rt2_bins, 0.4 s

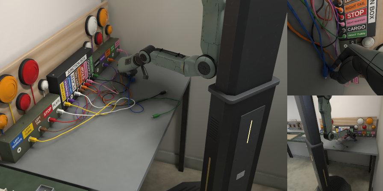R 570 90 25, 50 -41 -76, 63 77 0, 0, tips 19 41 148, 24 68 150, 8 52 78, -13 49 70. Base. Camera -790 863 880, 71 -45 -54, -54 -84 -1

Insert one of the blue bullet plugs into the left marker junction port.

0 139 153 147 128 129 157 255 129 128 128 128 128 128 128 129 127 128 130 126 128 128 128
